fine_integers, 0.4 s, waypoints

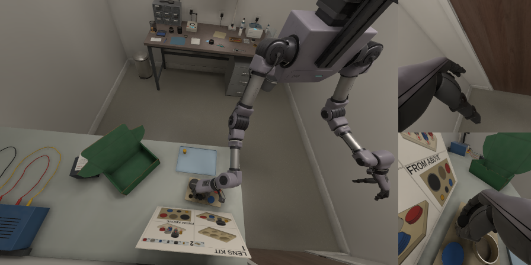R 518 -534 44, 31 -10 -95, -32 -95 0, 28, tips 15 24 124, 22 67 125, 5 67 125, -12 43 56, -28 40 51. L 573 430 109, 16 -4 -99, -85 -51 -11, 96, tips 15 12 123, 26 -105 124, 5 -106 125, -16 -106 122, -40 -102 103. Base. Camera 620 -614 938, -50 11 -86, 10 99 7
51792,-53392,4395,30111,-4898,5063,2785,1510,2437,12443,2229,6726,12517,500,6718,12531,-1175,4259,5571,-2777,4028,5076,57301,42979,10885,-26828,15361,-2435,9600,1501,1196,12309,2592,-10541,12444,500,-10618,12530,-1612,-10637,12167,-3972,-10202,10318,0,0,0

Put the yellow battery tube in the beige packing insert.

51664,-53429,6197,30110,-4900,5069,3568,1517,2012,12445,2229,7029,12517,500,7153,12531,-1170,4161,5767,-2767,3932,5273,57297,42986,10887,-26828,15360,-2434,9600,1500,1195,12310,2592,-10540,12445,500,-10616,12531,-1612,-10636,12167,-3972,-10201,10319,-5,-14,0
